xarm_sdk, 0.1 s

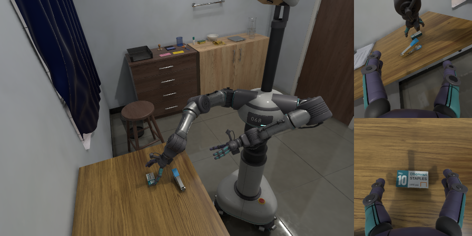R 542 -349 890, 51 -48 -71, -63 -77 8, 83, tips 0 -47 96, 8 47 96, -8 47 97. L 391 -134 951, 58 -78 -24, -77 -43 -48, 83, tips 0 50 96, 8 -49 97, -8 -49 97. Camera 944 37 1541, -70 -41 -58, -45 89 -9
right.set_servo_cartesian([542.5, -349.5, 890.0, 173.5, -44.1, -34.5])
right.set_gripper_position(848)
right.move_thumb(0.0, -47.4, 96.0)
right.move_index(7.6, 46.8, 96.4)
right.move_middle(-7.6, 47.0, 96.7)
left.set_servo_cartesian([390.6, -133.7, 950.9, -116.6, -57.7, -120.1])
left.set_gripper_position(850)
left.move_thumb(0.0, 50.4, 95.7)
left.move_index(7.6, -49.3, 96.7)
left.move_middle(-7.6, -49.3, 96.7)

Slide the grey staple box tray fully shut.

right.set_servo_cartesian([522.0, -344.6, 918.6, 173.5, -44.1, -33.0])
right.set_gripper_position(850)
right.move_thumb(0.0, -49.6, 96.0)
right.move_index(7.6, 49.4, 96.5)
right.move_middle(-7.6, 49.7, 96.7)
left.set_servo_cartesian([390.4, -133.7, 951.0, -116.5, -57.7, -120.1])
left.move_thumb(0.0, 50.9, 95.8)
